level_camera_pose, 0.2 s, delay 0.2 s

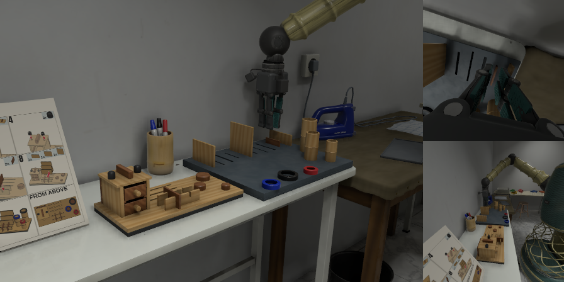R 177 290 1209, -1 100 0, 75 0 66, 17. Camera 377, 1 28 96, 100 -2 0
R544572552499600500575500566017

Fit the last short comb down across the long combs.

R545573554500600501575500566017
